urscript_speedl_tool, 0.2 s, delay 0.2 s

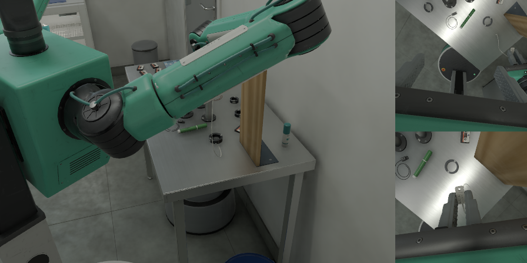R 40 550 1050, 15 94 32, 91 0 -41, 12. L -85 307 1220, 0 100 0, 74 0 -67, 110. Camera 821, -2 56 83, 100 3 0

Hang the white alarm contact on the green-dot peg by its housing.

speedl(in_tool([0.092, 0.050, -0.187, -0.46, 0.54, 0.81]), a=5) # right
rq_move(255) # right
speedl(in_tool([0.000, 0.000, 0.000, 0.00, 0.00, 0.00]), a=5) # left
rq_move(0) # left
